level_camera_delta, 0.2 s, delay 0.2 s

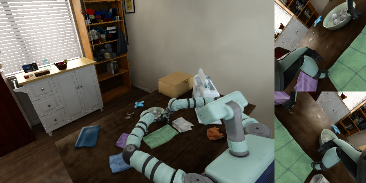R 158 786 950, 7 99 -8, -62 10 77, 38, tips 13 14 104, 18 64 106, 3 65 105. L -10 786 847, 5 99 -9, 44 -10 -89, 38, tips 13 -14 104, 17 -64 105, 3 -65 105. Base. Camera 845, -4 47 88, 100 8 0

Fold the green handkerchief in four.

R503492491501480502501t500499500i500500500m500500500 L503492501501519500501t500500500i500500500m500500500 B500500500
